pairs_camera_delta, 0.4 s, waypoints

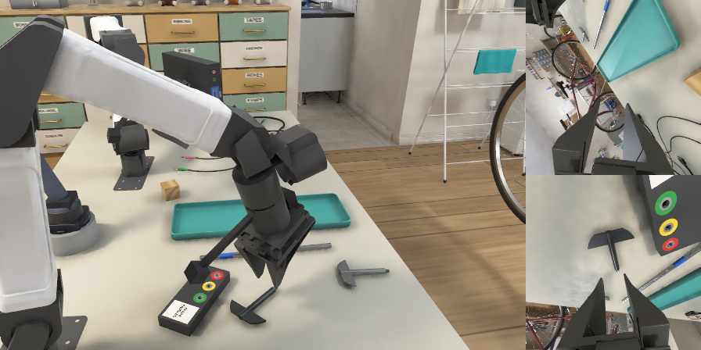R 7 159 624, 24 72 65, -75 -28 59, 34. L -163 -73 841, 82 56 15, -36 30 88, 41. Camera 477, 0 -89 -46

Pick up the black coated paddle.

R: position x=+0 y=+21 z=+16 rotation rx=+0.2 ry=+0.1 rz=+0.3 | L: position x=+0 y=+0 z=+0
